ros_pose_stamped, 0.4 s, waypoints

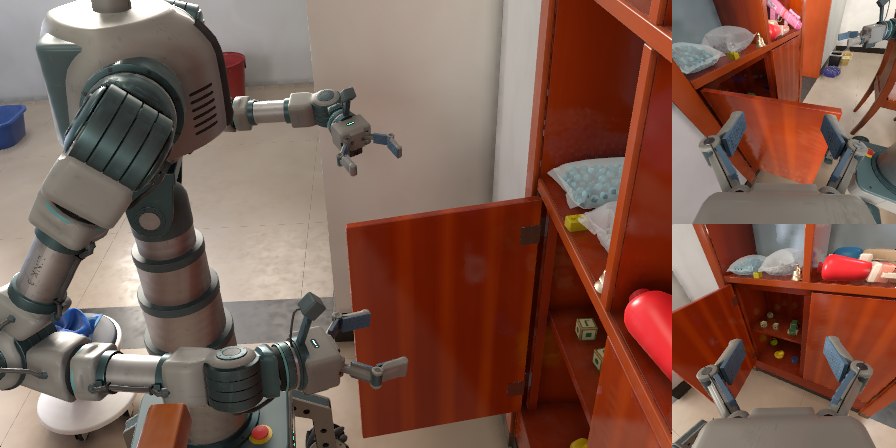R 335 -272 805, 93 34 -15, 34 -94 -2, 96. L 390 232 823, 38 -90 -21, -93 -36 -10, 93. Base. Camera 256 -963 1433, 3 85 -53, 99 -8 -8
right_pose: {position: {x: 0.3346, y: -0.2722, z: 0.8053}, orientation: {x: -0.747, y: -0.127, z: -0.642, w: 0.120}}
right_gripper: {position: 0.0960}
left_pose: {position: {x: 0.3895, y: 0.2320, z: 0.8233}, orientation: {x: 0.623, y: -0.463, z: 0.542, w: 0.322}}
left_gripper: {position: 0.0926}
base: {forward: 0.0000, left: 0.0000, turn_left: 0.000}

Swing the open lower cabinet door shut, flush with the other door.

right_pose: {position: {x: 0.3353, y: -0.2723, z: 0.8051}, orientation: {x: -0.747, y: -0.127, z: -0.642, w: 0.120}}
left_pose: {position: {x: 0.3918, y: 0.2062, z: 0.7838}, orientation: {x: 0.685, y: -0.501, z: 0.461, w: 0.260}}
left_gripper: {position: 0.0187}
base: {forward: 0.0002, left: 0.0000, turn_left: 0.000}
